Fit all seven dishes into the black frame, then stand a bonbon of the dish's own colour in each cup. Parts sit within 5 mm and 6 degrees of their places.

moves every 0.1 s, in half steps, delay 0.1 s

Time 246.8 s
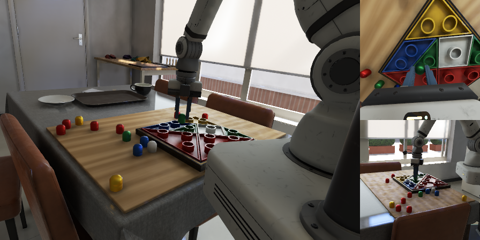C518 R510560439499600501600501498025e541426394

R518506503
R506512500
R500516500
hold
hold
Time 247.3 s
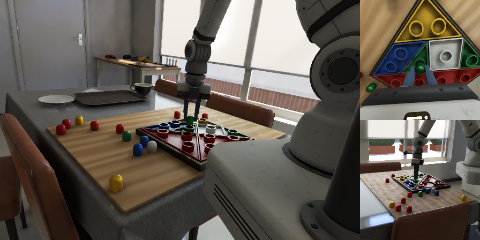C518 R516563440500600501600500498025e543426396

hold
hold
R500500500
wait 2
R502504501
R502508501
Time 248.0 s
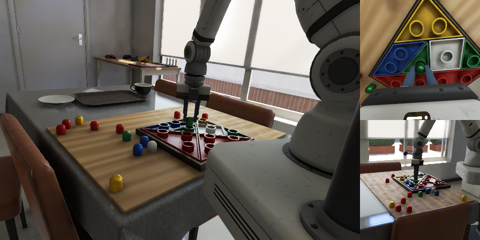C518 R516563440500600501600500498025e542427396

R500514500
R500520500
R500520500
R500514500
R500506500
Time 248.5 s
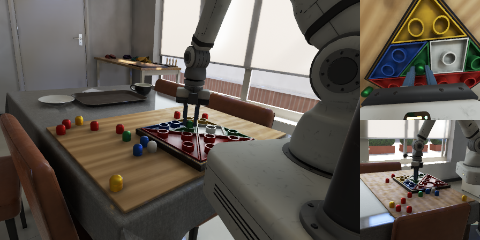C518 R516567440500600501600500498025e541429399

hold
hold
R501502498500500500509
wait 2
R500502500
hold
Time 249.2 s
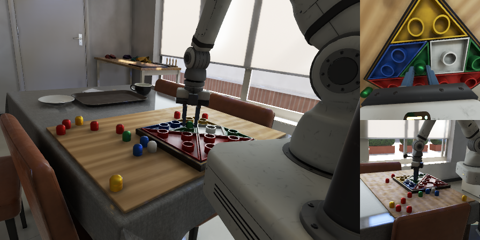C518 R516568440500600501600500498034e541429399

hold
R500492500
R500478500
R498466499
R496458499
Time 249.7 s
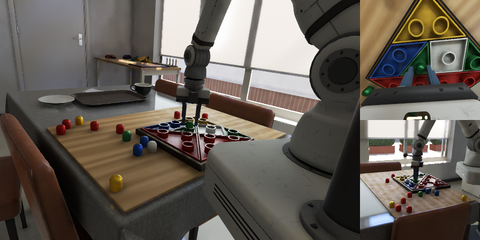C518 R516565440500600501600500498034e541428398

R484466498500500500505
R461480495500498500500
R435496491500496500500
R408500488
R394500486500496500500
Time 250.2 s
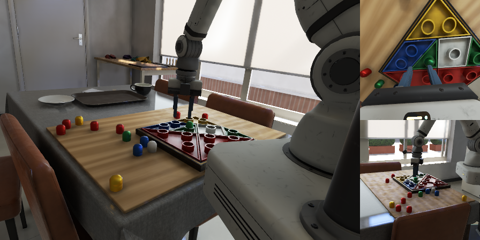C518 R506560438500600501600500500039e540426394

R386500485500494500500
R383500486500494500500
R383500486499494502500
R385498487
R387500486499496502500
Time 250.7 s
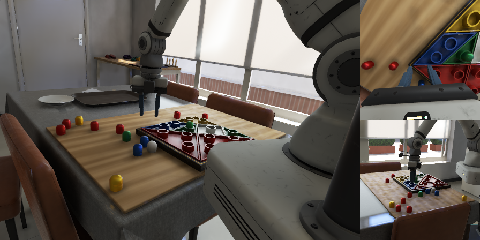C518 R477559435500600501600500504039e525433391

R398500486500496500500
R418502489500496500500
R446510494
R473524498499498502500
R490532498
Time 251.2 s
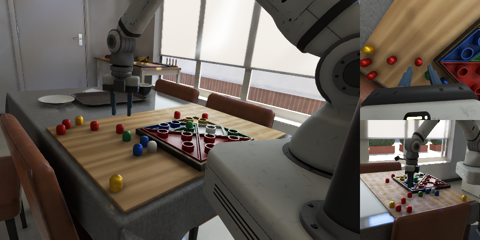C518 R456561432500600501600500507039e513442389

R498526499
R500516500
R500506500
hold
hold
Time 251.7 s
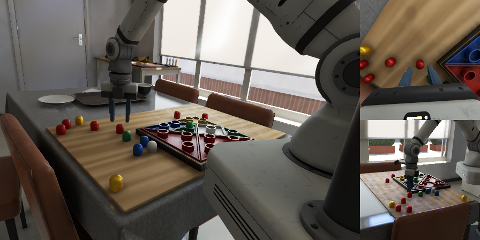C518 R456566432500600501600500507039e511445390

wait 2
R500508500
R500518500
R500528500
R501530498
R501526498
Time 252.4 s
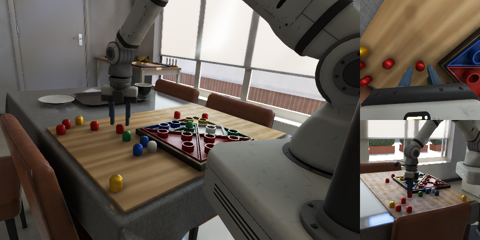C518 R456570432500600500600500507039e510447391

R500516500
R500508500
hold
hold
R500500500500500500484
hold
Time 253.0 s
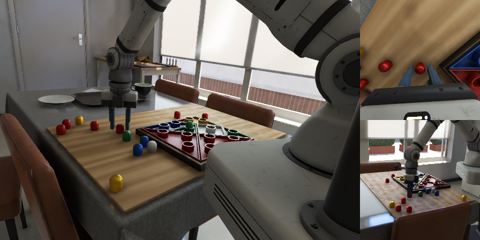C518 R456573432500600501600500507039e509449392

hold
hold
hold
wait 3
R503484499
R510468497
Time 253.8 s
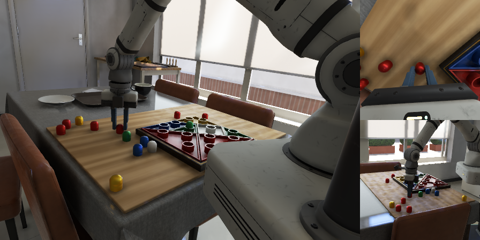C518 R456573432500600501600500507026e509449392

R531448493500498500500
R556440488500496500500
R585452482500494500500
R603476478500494500500
R613496476500494500500
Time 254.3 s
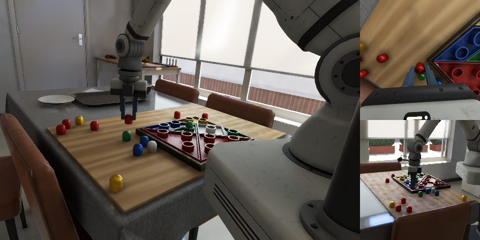C518 R466562430499600501600501510026e517437389

R610500477500492500500
R594498479
R572498485499496497500
R542500491
R519504495
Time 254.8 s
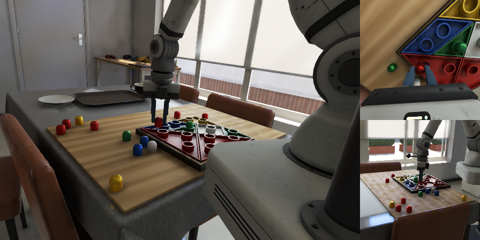C518 R491561425499600501599501515026e530427387

R505508498500498500500
R502510501
R502508501
hold
hold
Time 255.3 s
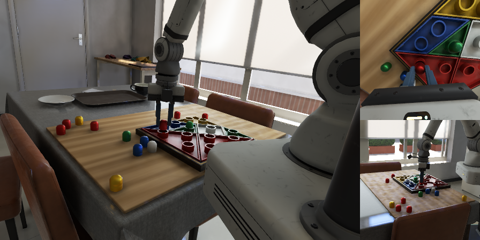C518 R493563424499600501599501516026e530427387

hold
hold
R500504500
R500508500
R500516500
R500520500
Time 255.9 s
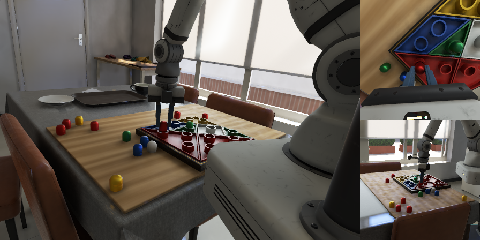C518 R494564424499600501599501516026e530428388

R501520498
R500514500
hold
R500502500
hold
hold
R500500500
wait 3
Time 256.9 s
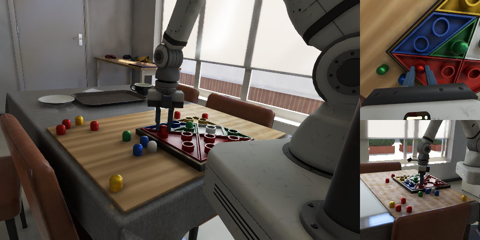C518 R494568424499600501599500516026e528430390

R500500500500500500508
hold
hold
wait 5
R500494500
R500484500
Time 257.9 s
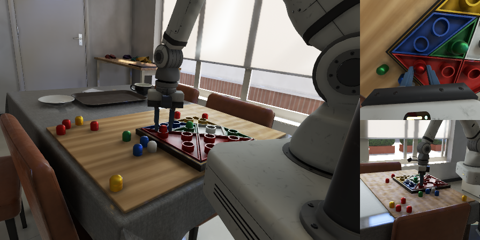C518 R493568424499600501599501516034e528430390

R498470499
R494458498
R481458499500498500505
R458474497
R431492496498496499500
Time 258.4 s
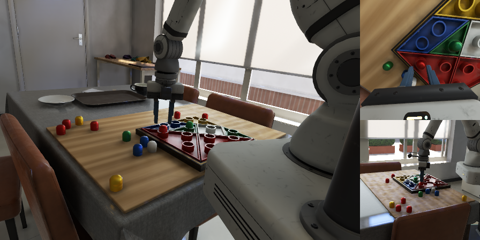C518 R492560424499600501599501516037e531426386

R408500494498494499500
R394500495498494499500
R389500493498494499500
R386500494496494500500
R387500492496492500500
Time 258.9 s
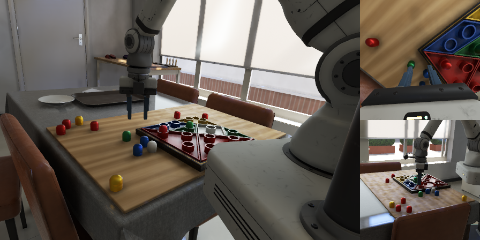C518 R469559422500600499598500521039e520433385

R389500493497492501500
R387500492498494499500
R386500494498494499500
R388500495497494501500
R389500493497492501500
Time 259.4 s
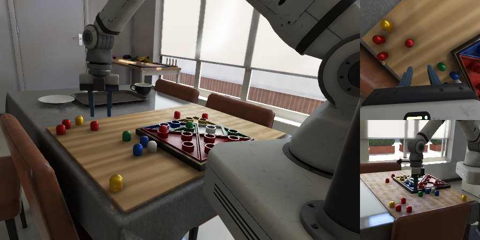C518 R440559421502600496596499527039e505447384

R391500494497494501500
R399502495497494501500
R420502496
R445508498500496500500
R472522500
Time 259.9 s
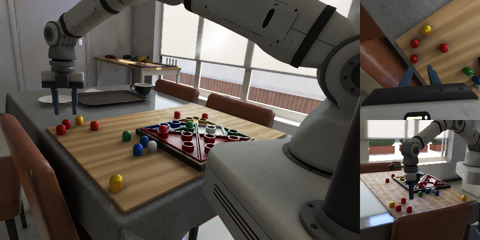C518 R415559419502600494595500532039e492469384

R489534500
R497528501499500502500
R498518499
hold
hold
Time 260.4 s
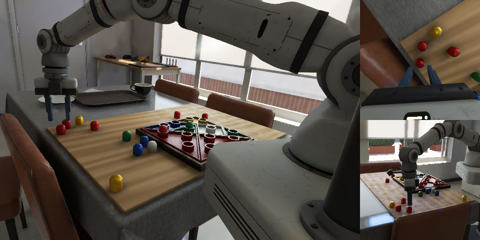C518 R411565419502600494595500533039e489477384

hold
hold
hold
R502508501
R503516499
R503528499
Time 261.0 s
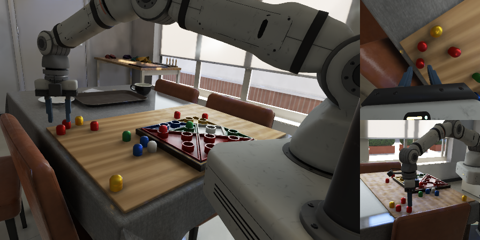C518 R411566419502600494595500533039e489478384

R500530500
R500526500
R500518500
hold
hold
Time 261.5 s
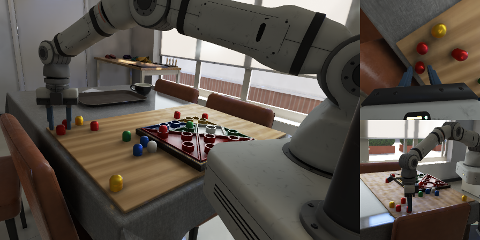C518 R411572419502600494595500533039e488481384

hold
R500500500500500500484
hold
R500500500
hold
hold
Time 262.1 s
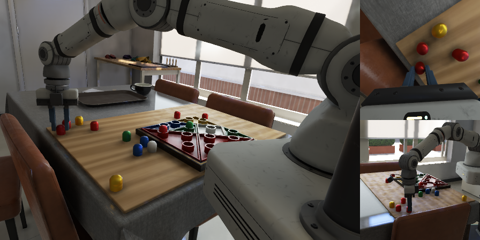C518 R411572419502600494595500533026e488481384

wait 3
R503484499
R509468499
R529446496
R555436492
R582444487
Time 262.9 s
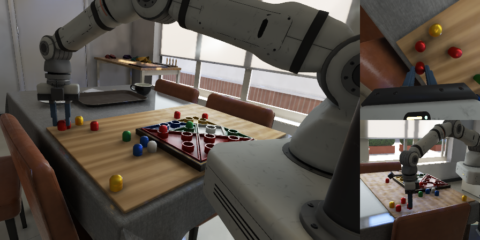C518 R414567419502600494595500533025e490475384

R603466485
R616488483
R618496484
R617498482
R616500483
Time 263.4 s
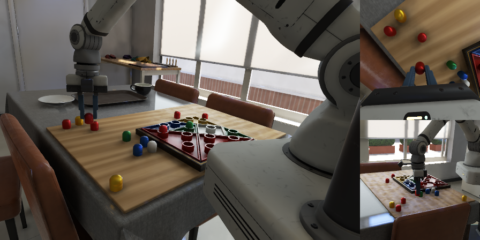C518 R439559415501600494594501533025e504447382

R616500483
R618500484
R616498483
R616498483
R616500483
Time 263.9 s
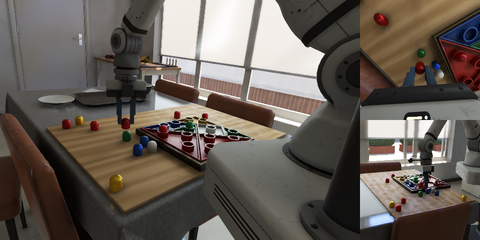C518 R468560411501600494595501533025e518432380

R616500483
R616500483
R616498483
R616500483
R614500483
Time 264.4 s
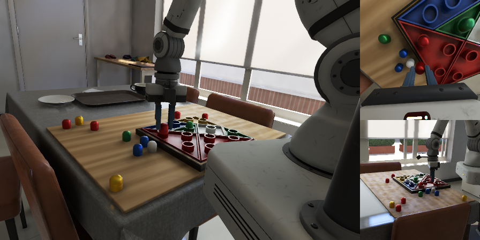C518 R498560407501600494594501533025e533422379

R614500483
R610498483
R593500487
R571500489
R541504495
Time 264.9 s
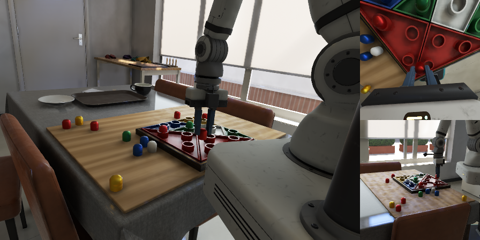C518 R526560403501600494595501533025e546416379

R519508497
R504514500
R500516500
R499512502
hold
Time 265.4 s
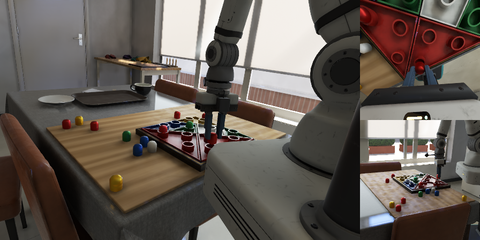C518 R531563402502600494594500533025e548416381

hold
hold
hold
R500504500
R500508500
R500516500
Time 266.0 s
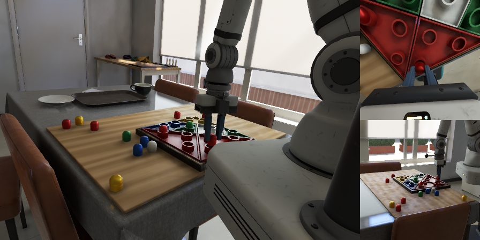C518 R531564402502600494594500533025e547417382

R500520500
R500520500
R500514500
R500508500
hold
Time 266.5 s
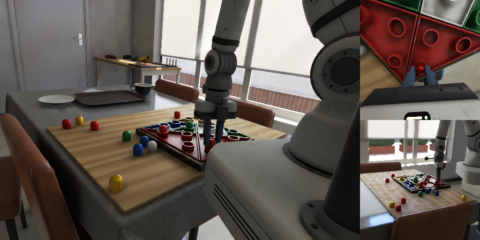C518 R531568402502600494594500533025e544420386

hold
R500500500
hold
hold
hold
R500500500500500500509
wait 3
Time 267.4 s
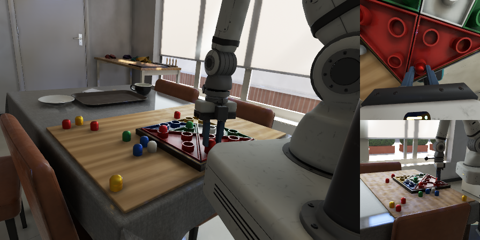C518 R531568402502600494594500533034e544420386

hold
R500488500
R500476500
R497462497
R492456493500500500505
R474466479
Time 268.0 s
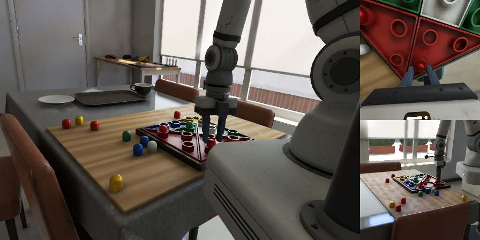C518 R531564402502600494595500533034e546417382

R453484462502500501500
R429498444
R417500433504500501500
R411500426
R409500425
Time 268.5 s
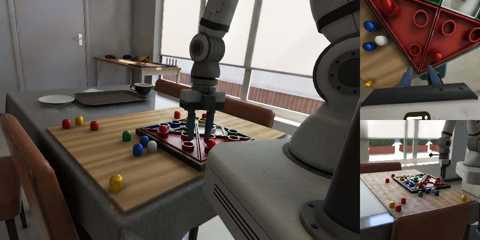C518 R518559391502600496594500533039e542414372

R409500425501500503500
R411500426503500503500
R412500424
R410500424502500501500
R412500424502500501500
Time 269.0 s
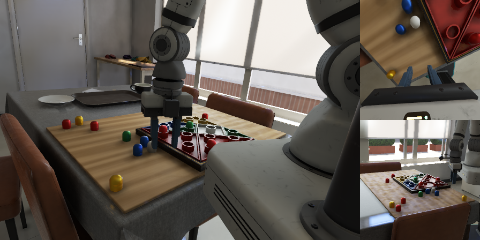C518 R495559372501600499594500533039e530416359

R415500426501500503500
R428502437501500503500
R442504451
R462516470
R482530484499500502500
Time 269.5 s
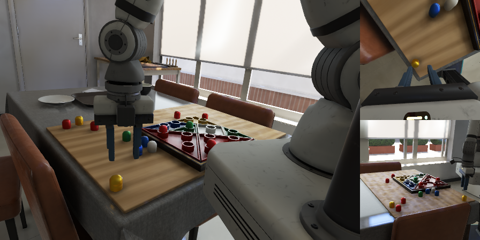C518 R476559356500600501595499533039e521420349

R495534496
R500526500
R500512500
R500504500
hold
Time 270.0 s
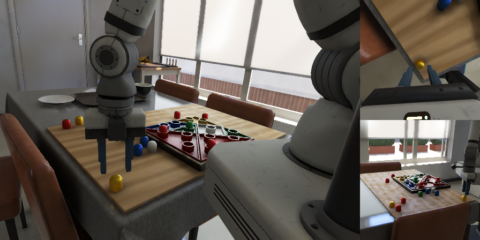C518 R474566354500600500595500533039e515424349

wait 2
R500508500
R500518500
R500528500
R500532500
R500528500
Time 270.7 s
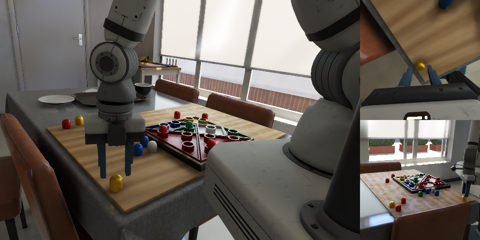C518 R473569354500600500595500533039e513426349

R500518500
R500508500
hold
hold
R500500500500500500484
